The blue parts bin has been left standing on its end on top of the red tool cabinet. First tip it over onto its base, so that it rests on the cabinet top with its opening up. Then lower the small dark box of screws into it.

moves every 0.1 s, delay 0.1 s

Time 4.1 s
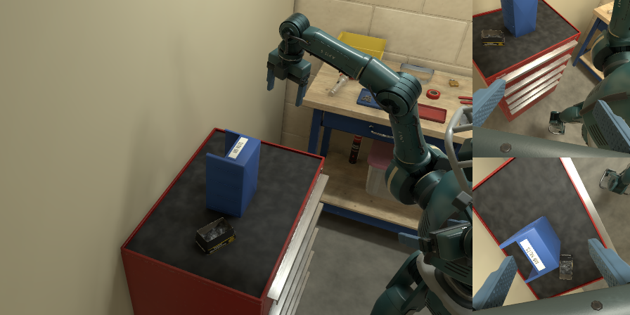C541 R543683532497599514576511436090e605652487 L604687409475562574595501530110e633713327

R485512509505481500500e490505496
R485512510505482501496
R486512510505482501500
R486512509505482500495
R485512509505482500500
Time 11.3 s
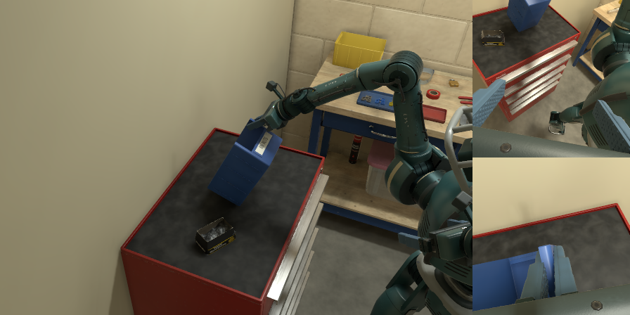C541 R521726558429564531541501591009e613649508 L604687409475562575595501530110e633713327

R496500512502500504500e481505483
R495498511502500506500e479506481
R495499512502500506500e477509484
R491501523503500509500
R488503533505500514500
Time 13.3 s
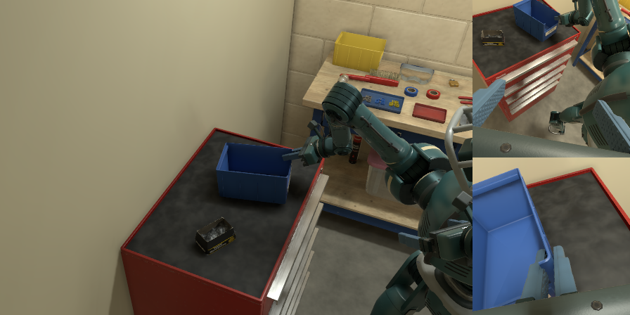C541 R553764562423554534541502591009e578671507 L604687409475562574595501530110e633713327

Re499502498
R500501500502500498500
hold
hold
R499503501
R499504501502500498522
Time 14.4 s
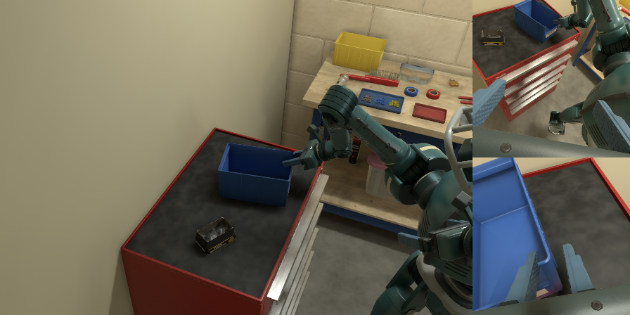C541 R554768562424556534541500591030e576674508 L604687409475562574595501530110e633713327

R509468493497497491509e532464472
R508458487497495489500e546458464
R503457481497493489515
R489465475498490489500
R476476469499487490514
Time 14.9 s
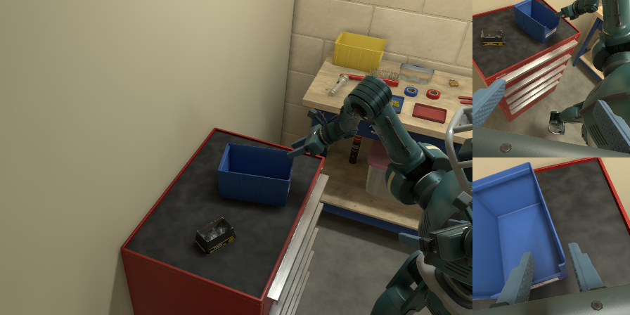C541 R557751556431568525534499594048e593658493 L605687409475562574595501530110e633713327

R467484463499486492500e514499472
R465489460499486494514e506503476
R464493460500485495500e499506479
R464497459500485496513e495509482
R463500459500485497500e493509486
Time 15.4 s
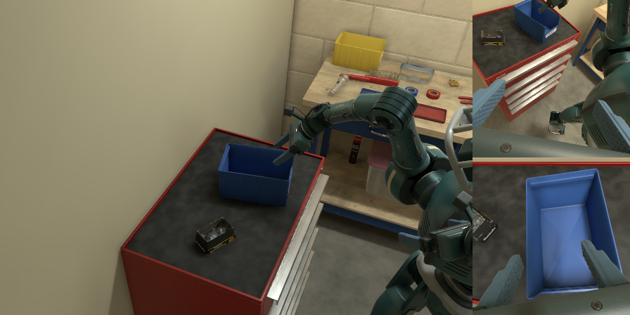C541 R540742537437578508508496600073e600657477 L605687409475562574595501530110e633713327

R463501459500486498513
R464501460500486499500
R464502460499485499510
R465507461499485500500
R465513461499485500503
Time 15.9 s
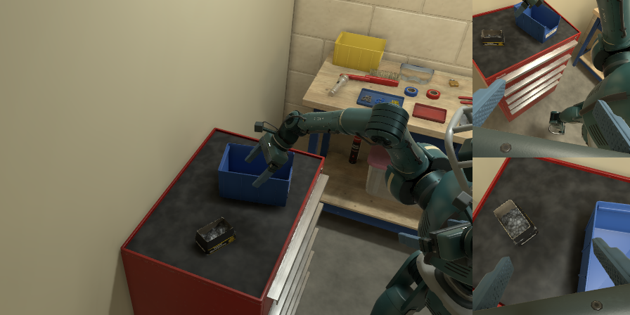C541 R519742515441580491481496598103e595663470 L604687409475562574595501530110e633713327

R467520463499485501500e479514506
R470527466498485501500e476517509
R474533471497486502500e471527501
R478536476496486503500e470536493
R483534482497488504500e474535495
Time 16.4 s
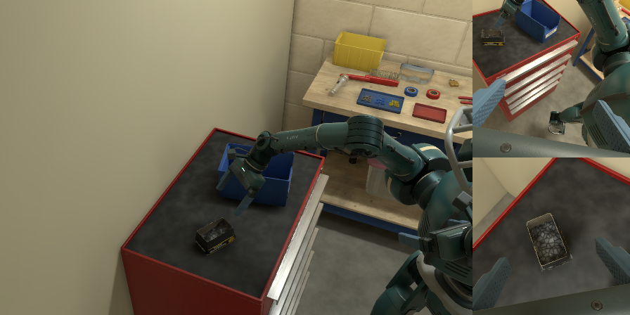C541 R502754496446580473454499589106e582673471 L604687409475562574595501531110e633713327

R488529489497491504500e480531497
R495517495498495502500e489519498
R499506499499498501500e496507500
hold
hold
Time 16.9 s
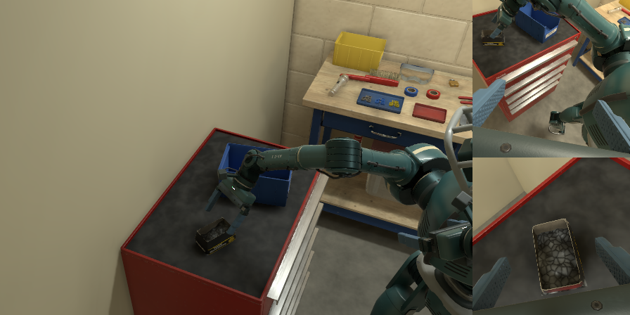C541 R496767490447576462442500581106e573686469 L604687409475562574595501530110e633713327

R497511499e495512496
R494522498500500500497e491523493
R493528496e490525495
R493529495e491525496
R495526496e492522498
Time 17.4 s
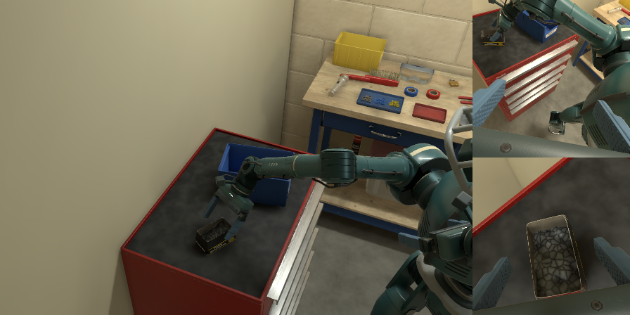C541 R494774489447576462441500581103e570694468 L604687409475562574595501530110e633713327

R496519497
R498510499
hold
hold
hold
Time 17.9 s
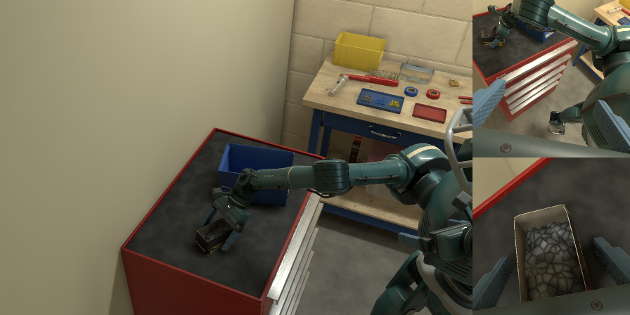C541 R492783488447576462441500581103e568701467 L604687409475562574595501530110e633713327

R500500500500499500460
R500500500500499500460
R500500500500500500460
R500500500500500500460
R500500500500500500460
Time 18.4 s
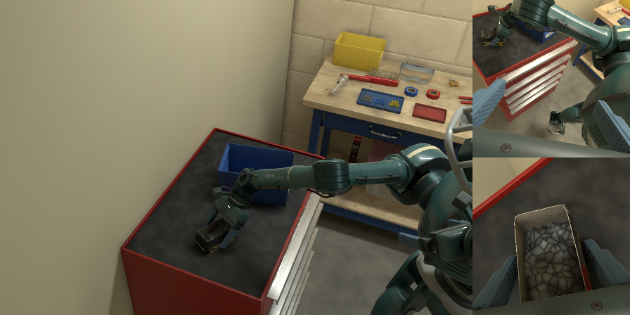C541 R492783488447576461441500581077e568701467 L604687409475562574595501530110e633713327

R500500500500500500460
R500497500500501500490
R499482500500502500490
R499465500500502500490
R500451499500503500500
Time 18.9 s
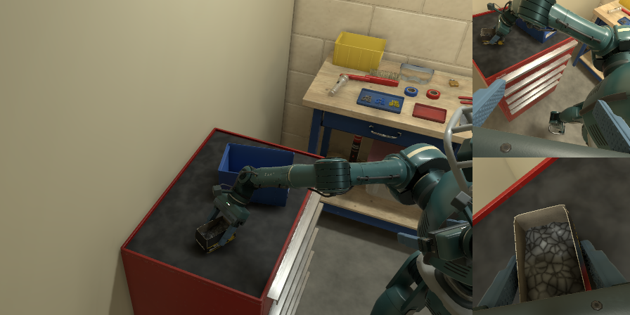C541 R492779488447576463442500582072e569699467 L604687409476562574595501530110e633713327

R501446501500504500500
R502446507500506500500
R505450515500509501500e517473498
R511459526500512501500
R517468537500515500500
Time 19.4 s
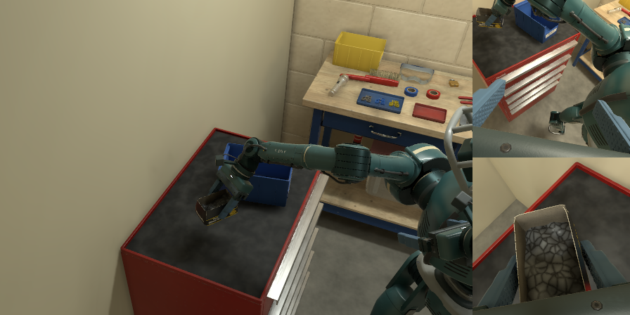C541 R494752493442576470453500588072e577685463 L604687409476562574595501530110e633713327

R520478544500517500500
R521486547500517500500
R522493549500516500500
R523497549500516500500e500492512
R523499549500516501500e499492513
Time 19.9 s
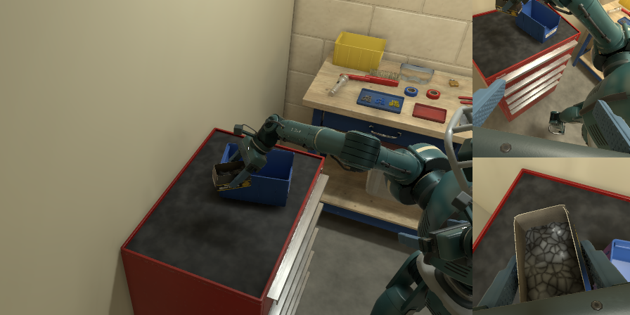C541 R506744517436576488482500598072e581678465 L604687409475562574595501530110e633713327

R524501549501516500500e496495514
R524504549501516500500e494498515
R523507547500516500500e492500516
R520508541500514500500e492501516
R517507533500512500500e493501514
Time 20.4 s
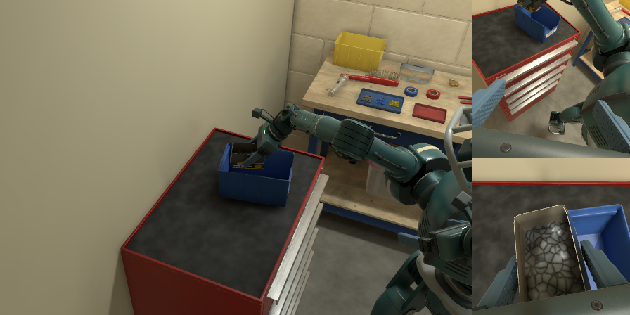C541 R519747543436576508513500599072e579676473 L604687409475562574595501530110e633713327

R510503518
R504499506501502500500
hold
hold
R502511499
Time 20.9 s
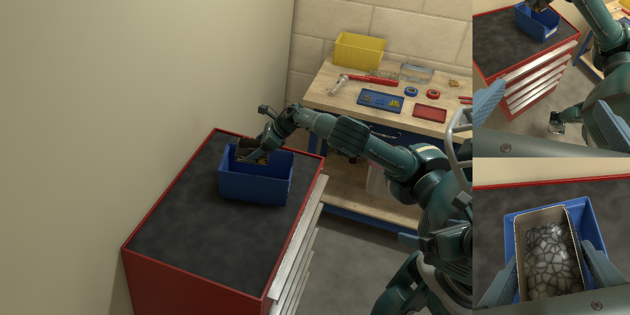C541 R522748550437576514521500598072e577676477 L604687409475562574595501530110e633713327

R503525500
R502535500
R501538499e485519508
R502540499e485521509
R502538500e485523508
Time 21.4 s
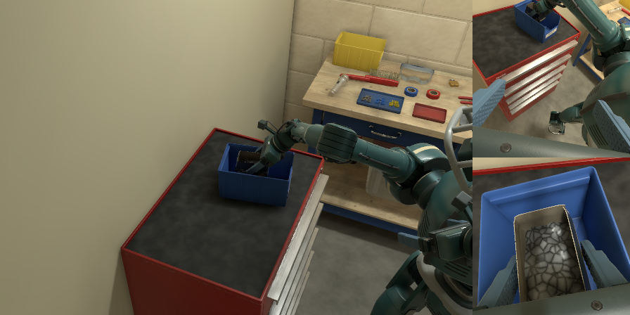C541 R523765550436576514521500598072e571683480 L604687409475562574595501530110e633713327

R501533500e487523506
R501527500e490519505
R501520499e493515504
R502513499e495511503
R501506499e498505501
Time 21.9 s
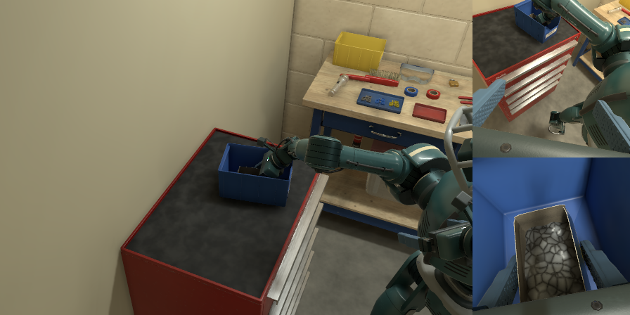C541 R523781550437576513521500598072e565695483 L604687409475562574595501530110e633713327

Re500500501
R501499500
R501499500500500500500
hold
R501500500500500500515
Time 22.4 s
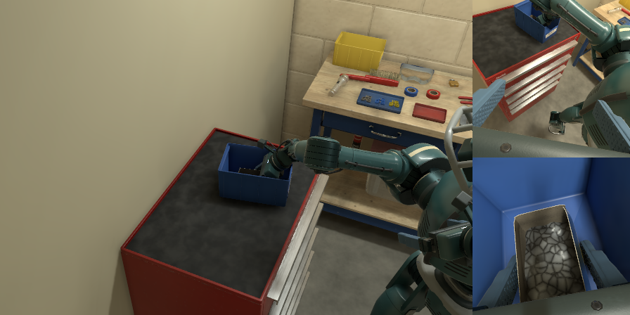C541 R523782550436576513520500598072e564696483 L604687409475562574595501530110e633713327

hold
hold
hold
R500498500
R502485499
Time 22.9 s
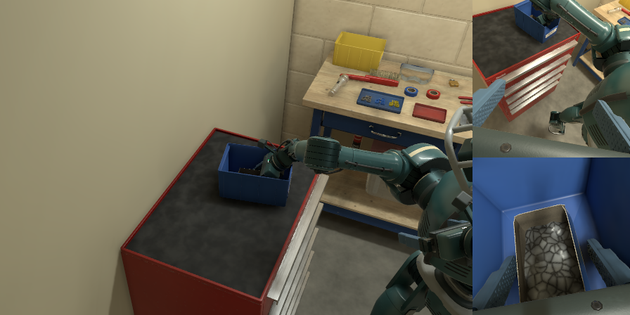C541 R523782550436576513520500598087e564696484 L604687409475562574595501530110e633713327

R504470499
R506459498e516471492
R508453498500500500503e521465491
R513451498e524466490
R519453496500500499508e526469488
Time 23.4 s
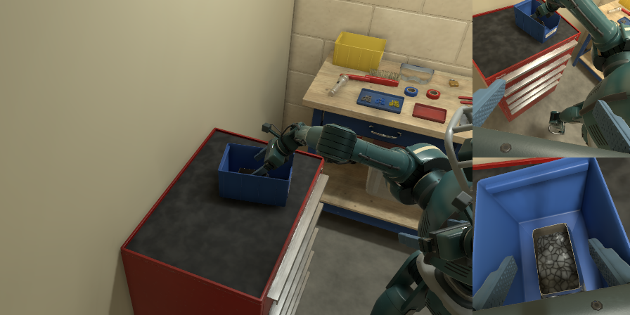C541 R527762549436576513521500598090e571684480 L604687409475562574595501530110e633713327

R526458495e527473486
R531462494500500500512e528476486
R532469494e527480487
R529476494e523484489
R518487496
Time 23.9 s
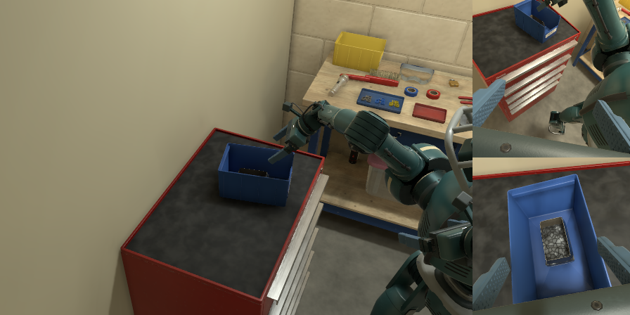C541 R542742546436576514521500598110e586669472 L604687409475562574595501530110e633713327

hold
hold
R499501500
hold
hold
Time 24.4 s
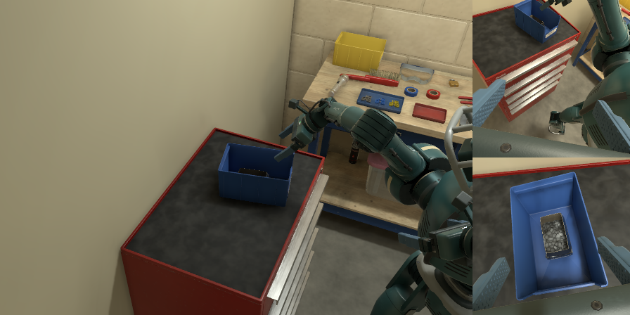C541 R545740545436576514521500598110e589667470 L604687409475562574595501530110e633713327

hold
hold
hold
hold
hold
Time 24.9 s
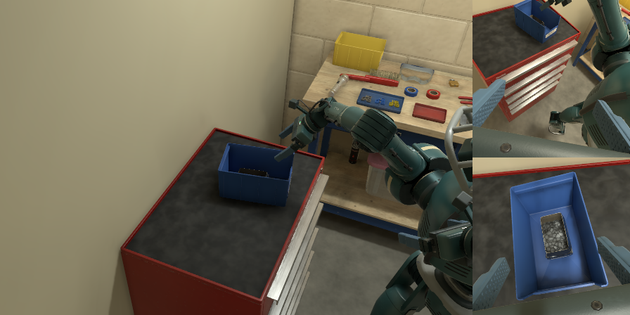C541 R545740545436576514521500598110e589667470 L604687409475562574595501530110e633713327

hold
hold
hold
hold
hold
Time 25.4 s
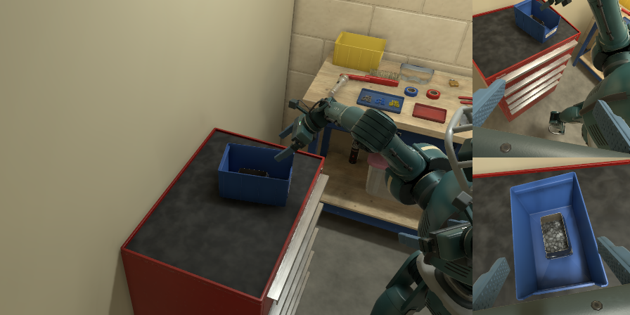C541 R545740545436576514521500598110e589667470 L604687409475562574595501530110e633713327

done
